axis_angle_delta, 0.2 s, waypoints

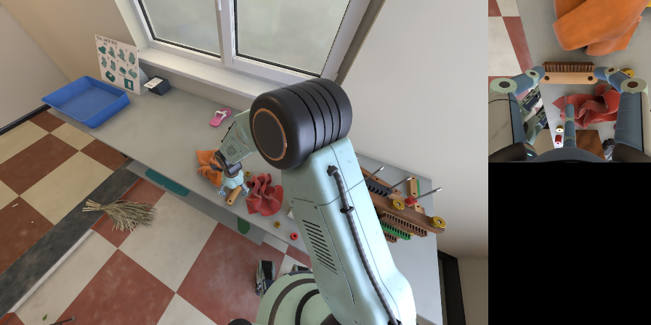R 352 310 69, -1 -1 -100, 64 -77 0, 85, tips 0 -51 147, 44 25 147, -44 25 147. Base. Camera 42 220 774, 54 8 -84, 14 -99 0

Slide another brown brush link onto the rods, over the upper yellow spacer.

position: -0.1 0.2 -1.1; rotation: 0.54 -0.25 0.80 1.2; gripper: 8.5; thumb: 0.0 0.0 0.0; index: 0.0 0.0 0.0; middle: 0.0 0.0 0.0
base: 0.0 0.0 0.0
